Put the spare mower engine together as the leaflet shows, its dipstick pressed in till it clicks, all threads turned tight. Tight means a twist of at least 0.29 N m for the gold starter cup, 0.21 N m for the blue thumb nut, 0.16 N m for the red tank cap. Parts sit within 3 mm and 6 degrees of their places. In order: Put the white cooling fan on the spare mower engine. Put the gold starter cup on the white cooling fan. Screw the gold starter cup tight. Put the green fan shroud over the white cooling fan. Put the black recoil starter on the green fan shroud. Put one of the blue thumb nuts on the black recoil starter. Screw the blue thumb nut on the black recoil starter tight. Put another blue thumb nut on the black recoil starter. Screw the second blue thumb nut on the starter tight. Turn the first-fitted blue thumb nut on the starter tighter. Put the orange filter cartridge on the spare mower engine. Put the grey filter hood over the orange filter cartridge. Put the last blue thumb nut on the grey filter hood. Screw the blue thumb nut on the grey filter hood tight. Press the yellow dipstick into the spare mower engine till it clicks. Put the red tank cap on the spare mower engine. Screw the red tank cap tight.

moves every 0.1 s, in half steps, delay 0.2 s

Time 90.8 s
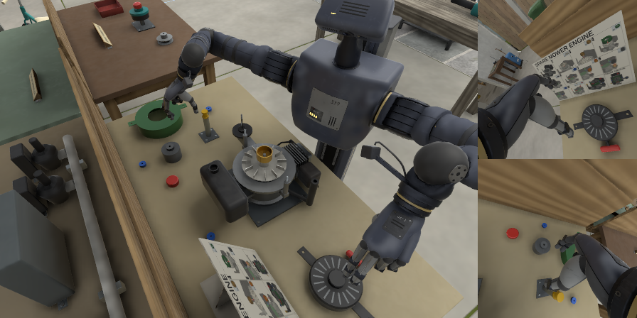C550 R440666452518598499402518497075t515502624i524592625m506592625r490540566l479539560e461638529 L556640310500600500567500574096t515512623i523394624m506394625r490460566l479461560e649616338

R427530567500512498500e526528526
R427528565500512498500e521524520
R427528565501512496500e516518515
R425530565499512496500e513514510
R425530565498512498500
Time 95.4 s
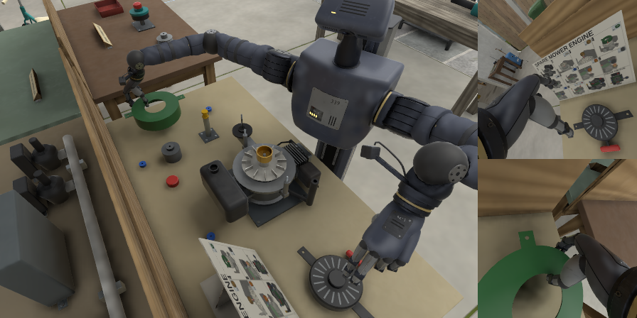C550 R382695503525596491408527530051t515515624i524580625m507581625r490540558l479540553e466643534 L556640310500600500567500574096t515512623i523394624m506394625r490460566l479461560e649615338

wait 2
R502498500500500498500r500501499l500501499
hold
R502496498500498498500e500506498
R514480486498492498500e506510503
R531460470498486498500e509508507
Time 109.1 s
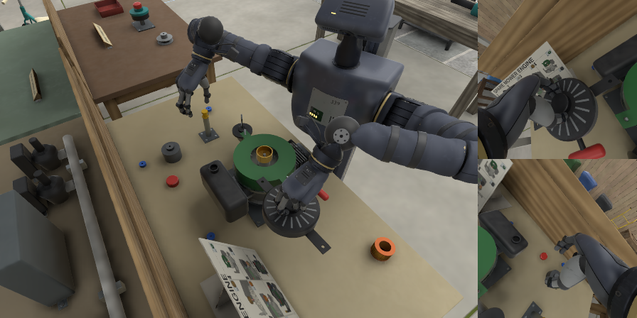C550 R460641429499600500434500425063t515508624i524585625m506586625r490540566l479539559e456626519 L525655351501600500582499557040t515481624i524425625m506426625r490457556l478458551e620605334

L478484590500502500500e443464528
L485492595500504500500e442464531
L487496597e442464535
L486498599502504500500e439466541
L487498597e438468547
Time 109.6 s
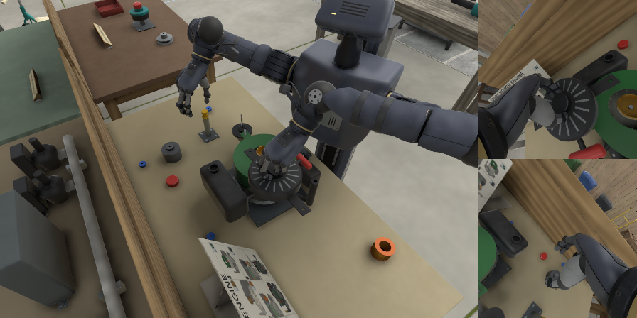C550 R460641429499600500434500425063t515508624i524585625m506586625r490540566l479539559e456626519 L517650375501600499584499554040t515481624i524425625m506426625r490457556l478458551e603594341

L487498595500502500500e439470551
L490502588500504498500e443476552
L492514562
L497524534
L500524512
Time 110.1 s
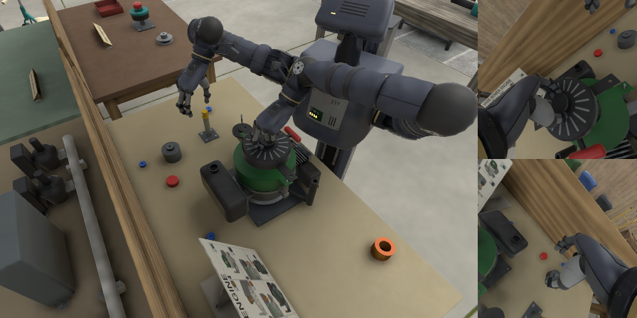C550 R460641430500600500434500425063t515508624i524585625m506586625r490540566l479539559e456626519 L513650401502600499586499552040t515481624i524425625m506426625r490457556l478458551e586585354

L500514500
hold
L502498500
hold
hold
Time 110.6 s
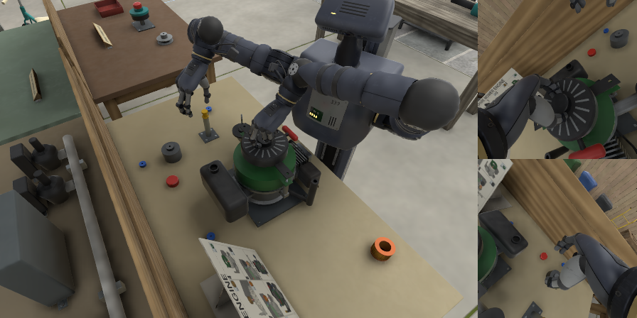C550 R460641429499600500434500425063t515508624i524585625m506586625r490540566l479539559e456626519 L512655406502600500586498551040t515481624i524425625m506426625r490457556l478458551e581586357

L500510500
L502524500
L502528500
L502526500
L500522500
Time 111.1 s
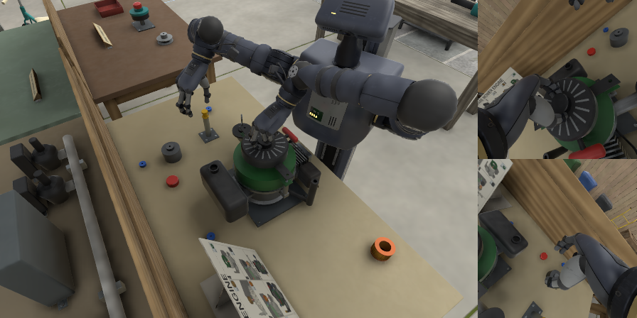C550 R460641430499600500434500425063t515507624i524585625m506586625r490540566l479539559e456626519 L512658406502600500586498551040t515481624i524425625m506426625r490457556l478458551e580587356

L500516500
L502508500
hold
hold
L500500500500500500500
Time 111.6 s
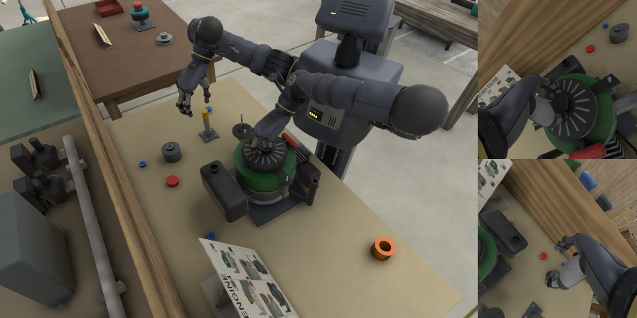C550 R460641430500600500434500425063t515508624i524585625m506586625r490540566l479539559e456626519 L512664406502600500586499551040t515481624i524425625m506426625r490457556l478458551e578589356

hold
Lt502475494i498513498m500511497
Lt501492499i499504500m500504499
Lt500501500i500499500m500499500
Lt500502500i500498500m500498500
L500500498500500500500t500503500i500497500m500497500
Lt500503500i500496500m500496500
Lt500508500i500492500m500492500r500502504l501502503
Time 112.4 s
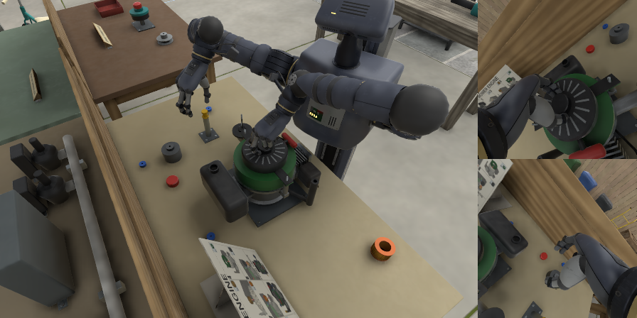C550 R460641430499600500434500425063t515508624i524585625m506586625r490540566l479539559e456626519 L512664406502600500586499551045t515484625i524423625m506424625r490457556l478458551e578589356

Lt500506500m500494500r500501503l500501503
Lt500504500r500502507l500501504
Lt500500499r500500504l500501502
Lt500499500r500500504l501502504
Lr500500502
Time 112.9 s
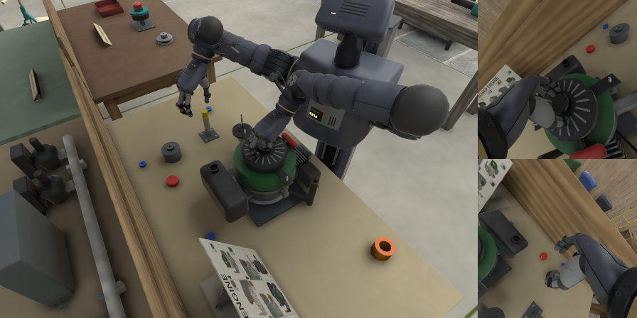C550 R460641430499600500434500425063t515508624i524585625m506586625r490540566l479539559e456626519 L512664406502600499586499551059t515491625i524415626m506417625r490459561l478459555e578589356

Li500502500r500500502l501501503
Lr500500502
Ll500500502
R500500500500496500500t500505500i500495500m500496500 L502498500r500501501
R500500500500474500500t500511500m500489500 L502484500
R500500500500448498500t500505500i500495500m500495500 L500466500
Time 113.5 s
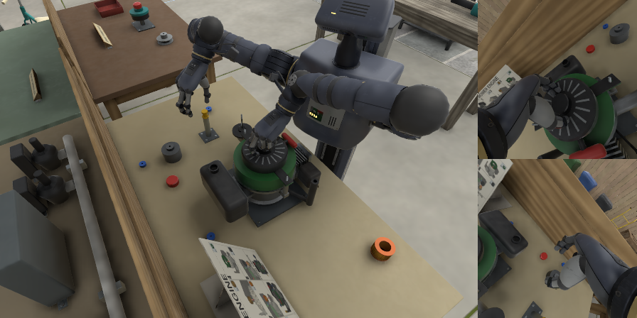C550 R460641430499600500434500425063t515508624i524585625m506586625r490540566l479539559e456626519 L512664406502600500586499551058t515490625i524417626m506417625r490459565l478461559e578589356

R502500502500440500500t500504500i500495500m500495500 L501450496e526482502
R500500500500440500500t500503500i500495500m500497500 L506442485e539482494
R500500500500438500500t500502500i500499500m500498500 L521450459500502500500e557496472
R501500494500440500500t500509499i500497500m500495499r500500499l500501499 L531460430e576510453
R492500472500454500500t500501500i500499500m500498500r500500501l500501500 L536464414500502500500e585520447
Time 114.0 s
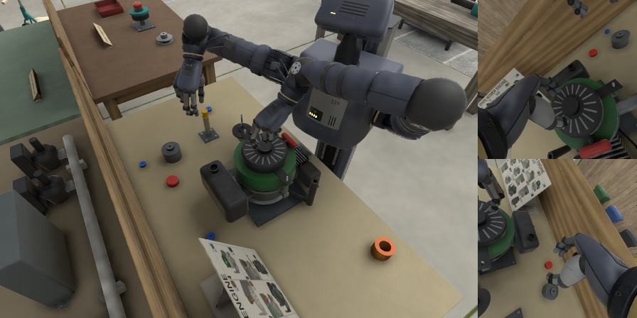C550 R460641430500600501478500403045t515516624i524577625m506576626r490540566l479539559e458631522 L514652403502600499586499551058t515490625i524417626m506417625r490460566l478461560e584586355

R482500449500470500500t500509499i500494500m500495499r500500499l500500499 L538466413500504500500e587526449
R471500427500472500500t500498500i500499500m500502500r500500501l500500501 L538470415e586530457
R465500414500468500500e474460423 L538476415500502500500e585536463
R464502407500466500500i500502500l500500501 L538484413500502500500e582542466
R468504408500464502500 L538490411500502500500e579544472
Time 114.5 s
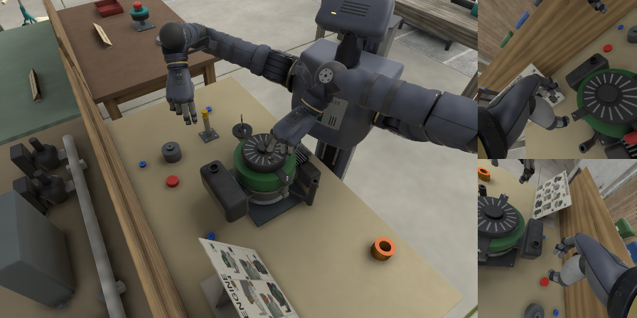C550 R456641417500600500516500401037t515522624i524574625m506574625r490540566l479539559e454627514 L524643380501600500587499549058t515490625i524417626m506417625r490460566l478461560e607591343

R475514413498464502500 L539494409500502500500e576546478
R484524419498466500500 L539498409500504500500e573548483
R495538426500466500500 L538500411
R505550432500464502500 L538500411500502500500
R514564439498464502500 L538500411500502502500
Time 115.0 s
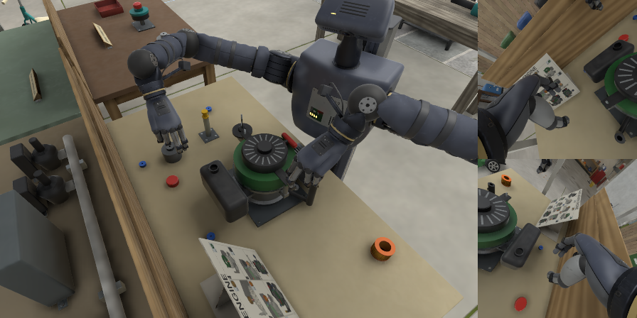C550 R449645392500600500548500412042t515519624i524575625m506576625r490540566l479539560e449620488 L535641355501600500589499546058t515490625i524417626m506417625r490460566l478461560e629604336

R523574445498466500500 L540500411498502502500
R528578448500466500500 L540498411498502500500e546534503
R530580448500466500500 L538500411500504500500e538526506
R530580448500466500500 L539500409e532526505
R528580448498464502500 L538500413500502500500e526522504
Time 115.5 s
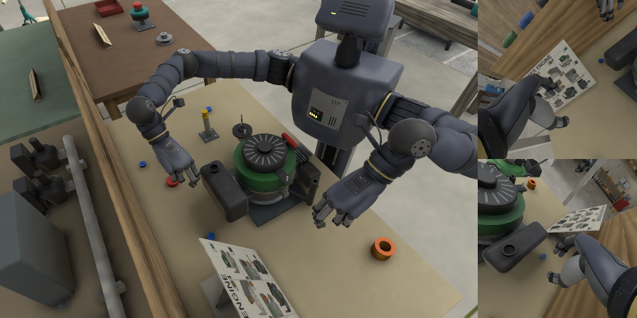C550 R455664376500600500575500434042t515519624i524575625m506576625r490540566l479539560e448627468 L546641330500600500590500544058t515490625i524417626m506417625r490460566l478461560e644616335

R528580448498464502500 L532500428
R528580448500466500500 L524500447498502500500
R528580450500468500500e535534418 L515500468
R525576455500470500500 L506500485
R517564472500480502500
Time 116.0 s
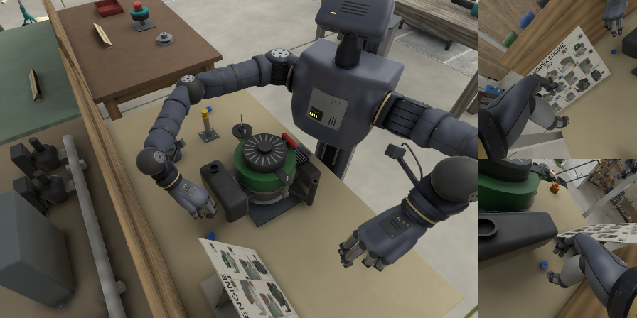C550 R463687361500600500593500463042t515519624i524575625m506576625r490540566l479539560e453638446 L555641311500600500591500542058t515490625i524417626m506417625r490460566l478461560e650622336

R508552487498490502500
R503534496
R502518498500500500500
hold
R500500500
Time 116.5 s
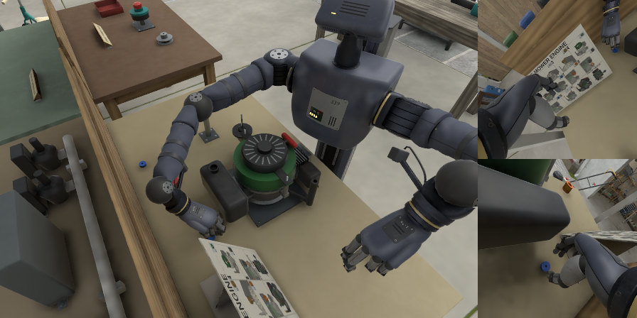C550 R467702356500600499597500475042t515519624i524575625m506576625r490540566l479539560e460646434 L556641310500600500591500542058t515490625i524417626m506417625r490460566l478461560e650622336

R498498502500500500500
hold
hold
R500500500
R500512500
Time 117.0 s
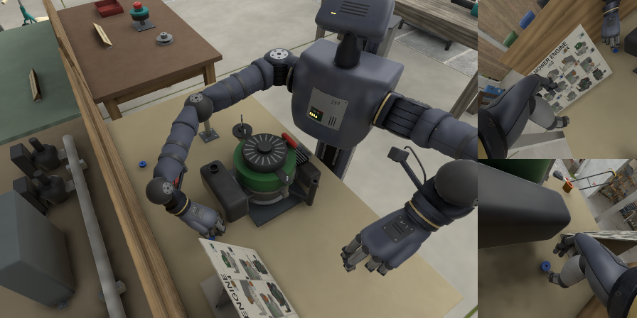C550 R467702356500600500597500475042t515519624i524575625m506576625r490540566l479539560e460646434 L556641310500600500591500542058t515490625i524417626m506417625r490460566l478461560e650622336

R500530500
R498540500
R498536498
R502532498
R502528500
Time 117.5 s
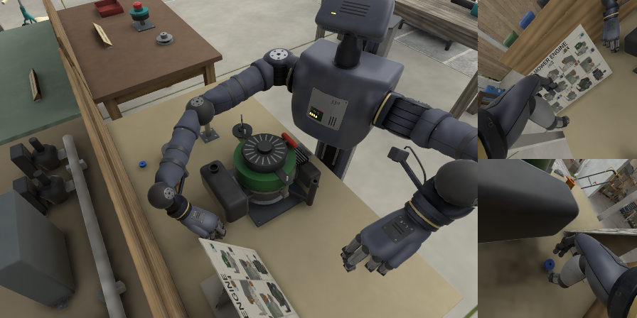C550 R466708356500600500597500475042t515519624i524575625m506576625r490540566l479539560e461649433 L556641310500600500591500542058t515490625i524417626m506417625r490460566l478461560e650622336

R500522502
R500514500
R500506500
hold
Rt500504500i500496500m500496500
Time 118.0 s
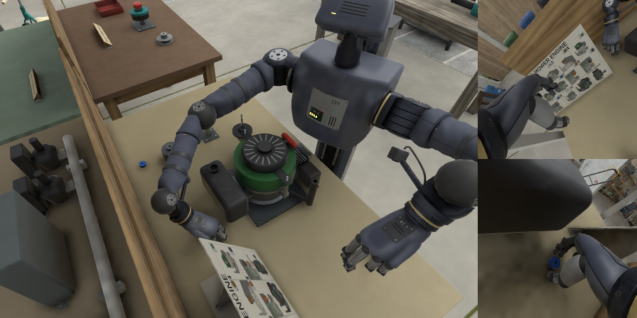C550 R467714355500600500597500475042t515519624i524575625m506576625r490540566l479539560e462653432 L556641310500600500591500542058t515490625i524417626m506417625r490460566l478461560e650622336

Rt500512500i500488500m500489500
Ri500488500m500489500
Rt500510500i500492500m500489500
Rt500499500i500495500m500495500
Rt500502499i499498499m500499499
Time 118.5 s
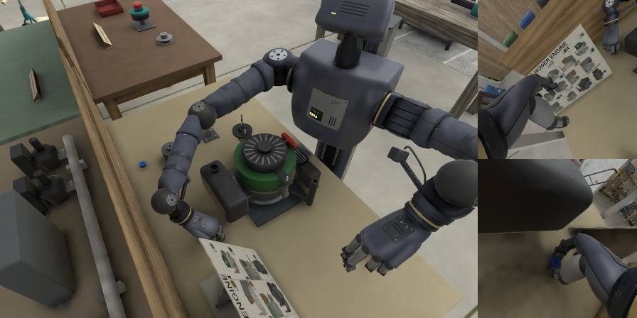C550 R467714356500600500597500475022t515528624i524565626m506566625r490540566l479539560e462653432 L556641310500600500591500542058t515490625i524417626m506417625r490460566l478461560e650622336

Rt501510497i499496498m500498498r500500498l500500498
Rt502518495i499494498m500496497r500500497l501500497
R500496500i499493498m500494497
R500478500i499492498m500492498r500500497l501501497e496482499
R500458500t501514496i499491497m500492497r500500497
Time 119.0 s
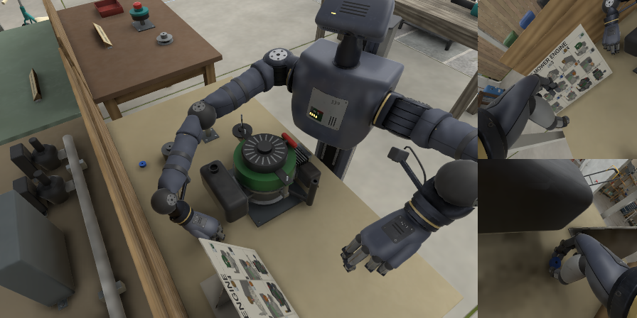C550 R467714356500600500597500475020t515530624i524564625m506565625r490540564l479539557e462653432 L556641310500600500591500542058t515490625i524417626m506417625r490460566l478461560e650622336

R500450500l500500498 L500498500
R500452500r500500497l500500498
R500466500
R500482500i498493498r500501497l500501498
R500492500
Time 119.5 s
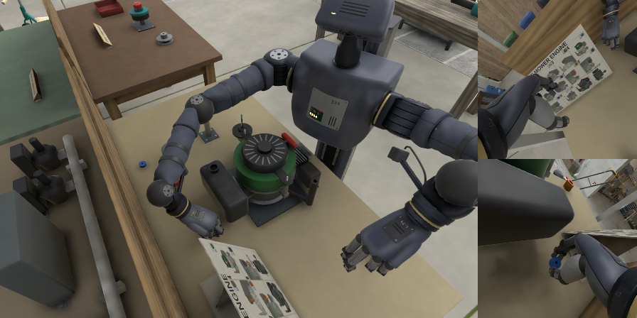C550 R466703355500600500597500475019t515529624i524563625m506564625r490540560l479540554e461648433 L556641310500600500591500542058t515490625i524417626m506417625r490460566l478461560e650622336

hold
Rt502515496i499492498r500501498l500501498
hold
R502496502500498500500
R502474502500494500500r499502499
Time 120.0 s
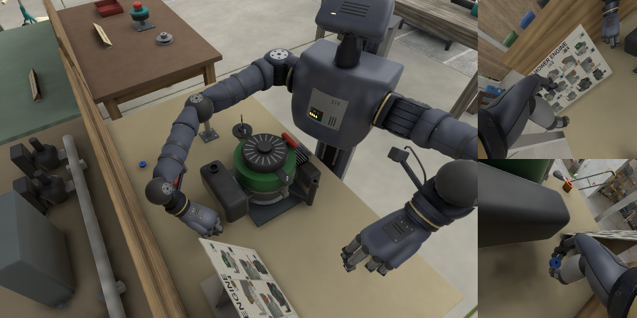C550 R466702355500600500597500475019t515529624i524563625m506564625r490541557l478541552e460647433 L556641310500600500591500542058t515490625i524417626m506417625r490460566l478461560e650622336

R500446500500488500500
R500418498500484500500e516456478 Le502500500
R500402498500480500500e521446471
R500396500500478500500e527446468
R502398502502478500500
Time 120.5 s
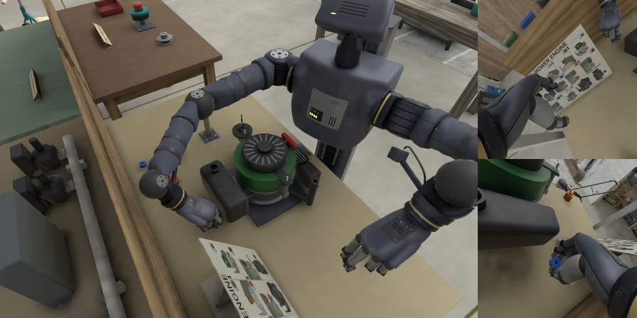C550 R466688355500600499599500485019t515529624i524563625m506564625r490543556l478542551e462641431 L556641310500600500591500542058t515490625i524417626m506417625r490460566l478461560e650622336

R504404511502478500500
R509416522500478500500
R513434536500478500500
R519450549500478500500e473470542
R526468567500478498500
